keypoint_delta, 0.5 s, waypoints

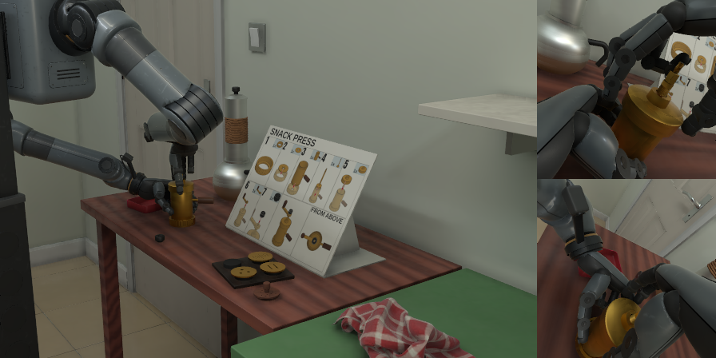R -236 506 1794, 1 100 0, -14 0 99, 78, tips 17 -1 123, 28 93 125, 6 94 124, -13 40 67. L -233 574 1795, 54 47 -70, -79 0 -61, 50, tips 17 -13 124, 26 -78 125, 6 -80 124, -14 -42 56. Base. Camera 616, 0 27 96, 100 0 0

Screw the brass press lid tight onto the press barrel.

R503499500567500550432500448t500500500i500500500m500501500r500500499 L500500500513500509489500491t505457487i498523495m500522494r500501500 B500500500
